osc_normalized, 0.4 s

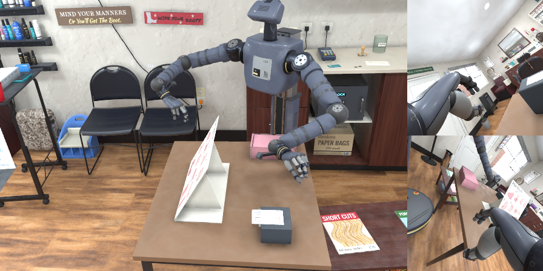R 503 -260 915, -1 17 -98, -9 98 17, 73, tips 15 3 125, 24 90 126, 6 91 125, -10 40 66, -22 39 59. L 569 545 934, 35 77 -53, -21 -48 -85, 30, tips 15 -24 124, 23 -69 125, 6 -70 125, -10 -40 66, -22 -39 60. Base. Camera 1636 1163 1828, -59 -64 -49, -71 70 -6

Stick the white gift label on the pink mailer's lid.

[0.000, 0.000, 0.000, 0.000, 0.000, 0.000, -0.50, 0.000, 0.000, 0.000, 0.000, 0.000, 0.000, 0.000, 0.000, 0.000, 0.000, 0.000, 0.000, 0.000, 0.000, 0.000, -0.002, 0.005, -0.003, 0.000, 0.000, 0.000, 0.37, 0.000, 0.000, 0.000, 0.000, 0.000, 0.000, 0.000, 0.000, 0.000, 0.000, 0.000, 0.000, 0.000, 0.000, 0.000, 0.245, -0.018, -0.242]
